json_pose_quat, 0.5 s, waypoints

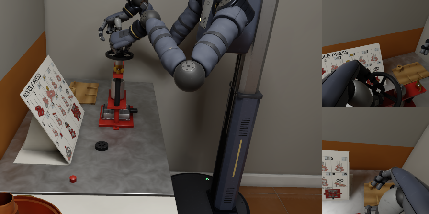R 509 -142 327, 16 41 -90, 91 -40 -3, 45, tips 15 16 125, 24 77 125, 6 77 125, -10 40 66, -22 39 59. L 461 65 330, 1 -53 -85, -100 -1 0, 11, tips 15 -27 124, 15 -61 125, 7 -45 63, -10 -42 56, -22 -42 51. Base. Camera 456 1421 738, -12 -90 -42, -99 9 9
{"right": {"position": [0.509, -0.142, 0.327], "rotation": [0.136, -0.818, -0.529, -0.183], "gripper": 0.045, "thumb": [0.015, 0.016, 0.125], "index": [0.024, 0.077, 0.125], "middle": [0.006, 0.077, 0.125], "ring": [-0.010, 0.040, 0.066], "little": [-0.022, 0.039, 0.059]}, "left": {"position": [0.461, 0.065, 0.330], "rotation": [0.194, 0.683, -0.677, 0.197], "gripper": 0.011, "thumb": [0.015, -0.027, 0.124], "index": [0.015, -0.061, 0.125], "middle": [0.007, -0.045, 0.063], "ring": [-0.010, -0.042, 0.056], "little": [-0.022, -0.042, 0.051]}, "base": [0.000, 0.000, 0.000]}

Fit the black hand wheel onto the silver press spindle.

{"right": {"position": [0.509, -0.142, 0.326], "rotation": [0.136, -0.818, -0.528, -0.184], "gripper": 0.046, "thumb": [0.014, 0.016, 0.124], "ring": [-0.010, 0.040, 0.065], "little": [-0.022, 0.039, 0.060]}, "left": {"position": [0.460, 0.000, 0.329], "rotation": [0.224, 0.564, -0.777, 0.165], "gripper": 0.000, "thumb": [0.018, -0.050, 0.117], "index": [0.019, -0.040, 0.117], "middle": [0.007, -0.045, 0.062], "ring": [-0.011, -0.042, 0.056], "little": [-0.021, -0.041, 0.051]}}
